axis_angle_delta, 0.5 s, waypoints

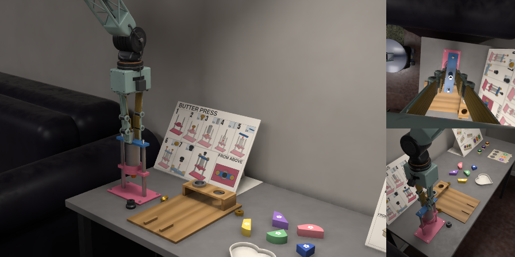R 879 95 1008, 0 -1 -100, 100 -1 0, 31. Camera -228 -1145 1539, 72 62 -29, 66 -75 1

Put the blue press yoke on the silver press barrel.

position: 0.0 0.0 0.0; gripper: 5.2
